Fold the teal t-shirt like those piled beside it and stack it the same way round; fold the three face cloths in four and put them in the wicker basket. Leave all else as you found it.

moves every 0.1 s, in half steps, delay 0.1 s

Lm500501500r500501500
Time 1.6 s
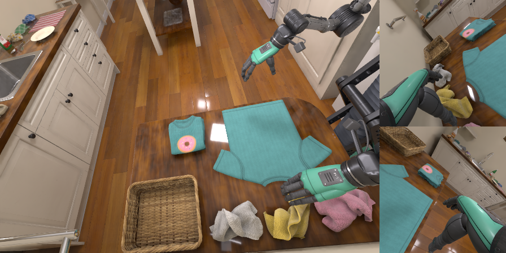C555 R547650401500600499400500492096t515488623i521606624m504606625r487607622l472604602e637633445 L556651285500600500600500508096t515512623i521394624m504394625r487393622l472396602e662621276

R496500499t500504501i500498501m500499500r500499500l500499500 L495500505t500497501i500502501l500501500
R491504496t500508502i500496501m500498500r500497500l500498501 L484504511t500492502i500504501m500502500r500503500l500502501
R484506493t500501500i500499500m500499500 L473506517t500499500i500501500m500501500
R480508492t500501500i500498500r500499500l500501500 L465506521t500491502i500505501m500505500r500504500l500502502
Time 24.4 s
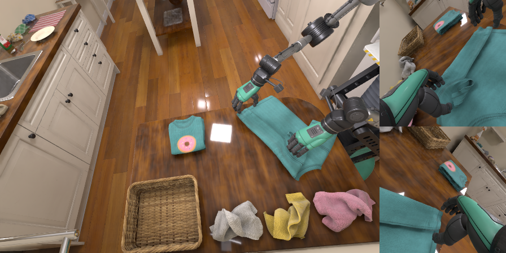C555 R534684385506600502405507471062t515508625i521586626m504585625r487586622l472588609e616643448 L574679330509600502598490518052t515485624i521419626m504418625r487420622l472417609e667649294

R511512494498492502500t500501500l500499500 L481502473499486506500i500508500m500507500l500507500
R511512492499492504500i500499500 L481500473497486507500t500496500i500505500r500505500l500504500
R511512492499492504500 L483502477497486507500t500496500i500506500m500505500r500505500l500504500
R513512491498492502500 L486504478499486504500i500506500m500505500r500505500l500504500
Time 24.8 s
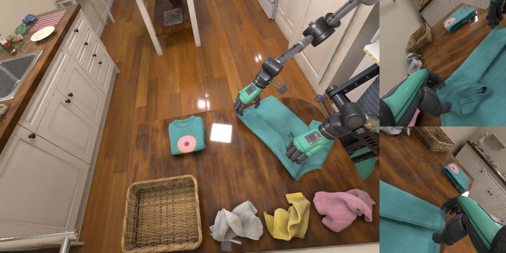C555 R536686384504600502406504465061t515509625i521585626m504585625r487586622l472587609e618644449 L570680325505600501596495528041t515481624i521426626m504425625r487426622l472423609e667650295

R511510494498492502500 L488510480499486504500t500496500i500506500m500505500r500505500l500504500
R511510494498492502500m500499500 L488518482499486504500t500496500i500505500m500505500r500504500l500504500
R511510494498494502500 L491526485498488502500t500496500i500504500m500505500r500504500l500505500
R509510494500494502500 L494528489498488502500t500495500
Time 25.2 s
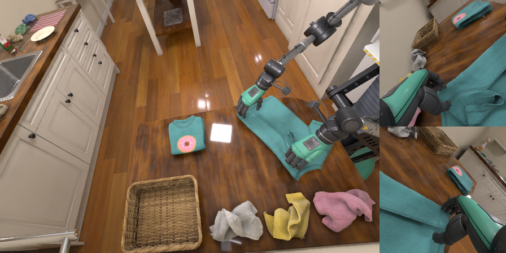C555 R538689382502600501408502460061t515509625i521585626m504585625r487586622l472587609e620644451 L567683321502600501593498537030t515477625i521433626m504431625r487431622l472428609e667650296

R507508495500494502500 L494528491498490502500t499495500i500502500m500503500r500503500l500504500
R507508495498494502500 L497526493498492502500t500493498i500505498m500502499
R505506495 L497520494498494502500t501488497i500507498m500504499
L500512498t500499500i500499500m500501500
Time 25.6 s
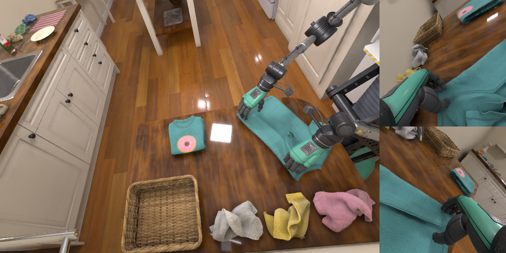C555 R540690381500600500410500456061t515509625i521585626m504584625r487586622l472587609e621645451 L566689319500600500590500544019t515470624i521437625m504435625r487435622l472432609e667651298

R502500500 Li500497501
Lt499506502
hold
hold
hold
